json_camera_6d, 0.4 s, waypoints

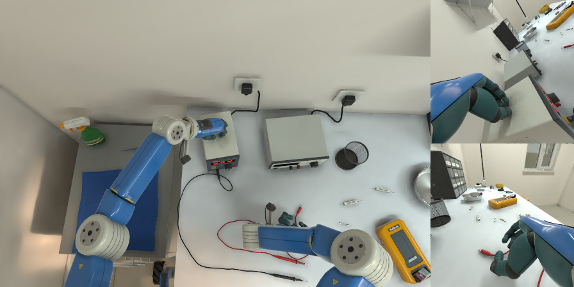R 274 258 1063, 34 -27 90, 84 51 -17, 12, tips 17 28 106, 17 66 108, 7 43 74. L 5 -27 1036, 16 23 96, -89 45 5, 8, tips 15 -35 124, 21 -58 125, 4 -58 126. Base. Camera 1893, -1 -31 -95
{"right": {"position": [0.274, 0.258, 1.063], "rotation": [0.414, -0.815, -0.405, 0.842, 0.512, -0.168], "gripper": 0.012, "thumb": [0.017, 0.028, 0.106], "index": [0.017, 0.066, 0.108], "middle": [0.007, 0.043, 0.074]}, "left": {"position": [0.005, -0.027, 1.036], "rotation": [0.419, 0.864, -0.279, -0.893, 0.448, 0.045], "gripper": 0.008, "thumb": [0.015, -0.035, 0.124], "index": [0.021, -0.058, 0.125], "middle": [0.004, -0.058, 0.126]}, "base": [0.000, 0.000, 0.000]}

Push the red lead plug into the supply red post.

{"right": {"position": [0.291, 0.241, 1.095], "rotation": [0.415, -0.816, -0.402, 0.843, 0.512, -0.169], "gripper": 0.012, "thumb": [0.017, 0.028, 0.106], "index": [0.018, 0.066, 0.108], "middle": [0.007, 0.043, 0.074]}, "left": {"position": [0.004, -0.023, 1.048], "rotation": [0.419, 0.862, -0.286, -0.893, 0.448, 0.040], "gripper": 0.019, "thumb": [0.017, -0.024, 0.127], "index": [0.021, -0.058, 0.125], "middle": [0.004, -0.058, 0.125]}, "base": [0.000, 0.000, 0.000]}
